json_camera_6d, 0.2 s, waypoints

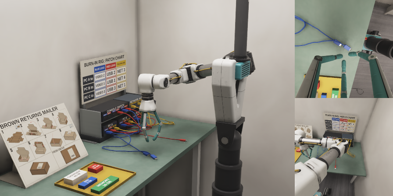R 7 205 1921, 3 98 20, 62 13 -77, 21, tips 0 -11 199, 21 12 199, -13 7 200. Base. Camera 781, 0 -97 -25
{"arm": {"position": [0.007, 0.205, 1.921], "rotation": [0.783, -0.147, 0.604, 0.621, 0.133, -0.773], "gripper": 0.021, "thumb": [0.000, -0.011, 0.199], "index": [0.021, 0.012, 0.199], "middle": [-0.013, 0.007, 0.200]}, "base": [0.000, 0.000, 0.000]}

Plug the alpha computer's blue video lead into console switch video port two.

{"arm": {"position": [0.014, 0.245, 1.912], "rotation": [0.689, -0.171, 0.704, 0.724, 0.108, -0.682], "gripper": 0.020, "thumb": [0.000, -0.011, 0.199], "index": [0.021, 0.012, 0.199], "middle": [-0.013, 0.007, 0.200]}, "base": [0.000, 0.000, 0.000]}
